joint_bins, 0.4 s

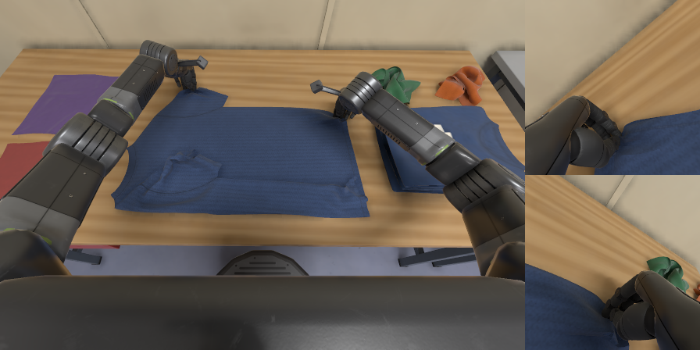R joints 50 36 -56 86 23 -73 63, 586 -245 816, 3 -1 -100, 94 -33 3, 0, tips 14 57 117, 22 50 124, 3 53 124, -12 49 122, -28 50 109. L joints 63 18 -49 39 39 -49 17, 713 249 817, 3 1 -100, -100 0 -3, 0, tips 16 -49 121, 21 -57 126, 5 -52 124, -12 -49 122, -28 -51 109. Torso joints 302. Base. Head 0 60. Camera 75 0 1374, 47 0 -89, 0 -100 0

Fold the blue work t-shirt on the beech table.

129 129 129 129 129 127 128 0 128 128 128 128 128 128 128 128 128 128 128 128 128 128 128 128 130 128 132 128 125 129 0 128 128 128 128 128 128 128 128 128 128 128 128 128 128 128 128 128 128 128 128 128
